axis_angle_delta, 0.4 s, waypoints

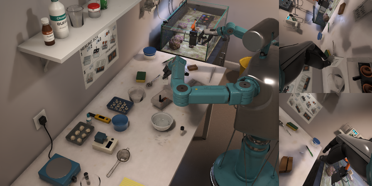R 627 -333 197, 43 16 -89, 84 30 46, 4, tips 15 33 124, 16 61 125, 7 43 74. L 628 148 163, 37 25 -89, -60 80 -3, 0, tips 15 -39 124, 16 -52 126, 7 -44 63. Base. Camera -211 1447 1288, 48 -60 -63, -79 -62 -2

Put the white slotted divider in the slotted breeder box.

right position: 0.0 0.0 0.0; gripper: 0.4; thumb: 0.0 0.0 0.0; index: 0.0 0.0 0.0; middle: 0.0 0.0 -0.1
left position: -3.3 4.3 -0.2; rotation: -0.10 -0.01 -1.00 27.0; thumb: 0.1 -0.8 -0.3; index: 0.1 0.8 -0.3; middle: 0.0 0.0 0.0
base: 0.0 0.0 0.0
